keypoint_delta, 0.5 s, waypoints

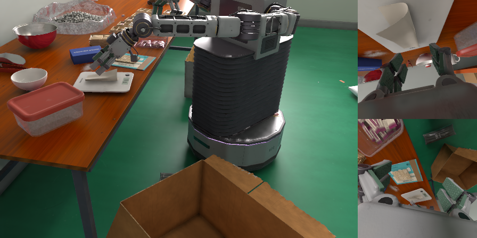R -58 442 1505, -23 95 -19, 64 0 -77, 112. L -301 529 1207, -76 65 -5, 7 1 -100, 65. Camera 1359, 1 54 84, 100 -1 0

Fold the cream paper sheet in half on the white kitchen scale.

R500500500 L505502498497499529502500471
